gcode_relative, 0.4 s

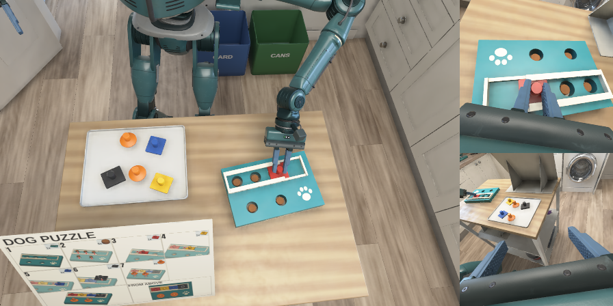R 288 -392 243, 68 53 -51, 62 -79 0, 110. L 504 414 59, 71 2 -70, 3 -100 0, 20. Base. Camera 833 237 876, -41 3 -91, -8 99 7

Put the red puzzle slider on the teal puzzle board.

T2 G91 G1 X26.3 Y-74.0 Z0.1 A0.0 B0.0 C0.0 S0.4
